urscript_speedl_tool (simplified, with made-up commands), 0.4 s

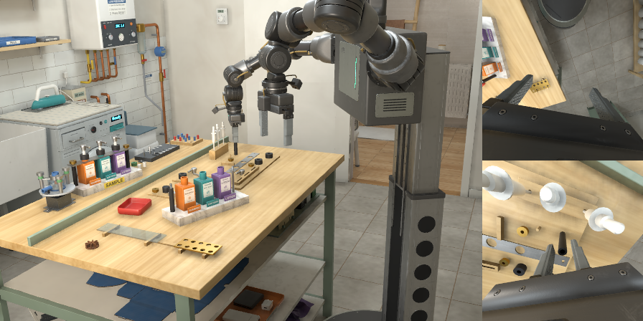R -46 625 2296, 0 100 0, -13 0 99, 32. L 81 374 1386, 0 100 0, 48 0 -88, 110. Base. Camera 709, -1 30 95, 100 3 0

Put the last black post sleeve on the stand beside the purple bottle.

right: speedl(in_tool([0.000, -0.001, 0.003, 0.01, 0.02, 0.00]), a=5)
right: rq_move(209)
left: speedl(in_tool([0.000, 0.000, 0.000, 0.00, 0.00, 0.00]), a=5)
left: rq_move(0)
set_base([0.000, 0.000, 0.000])
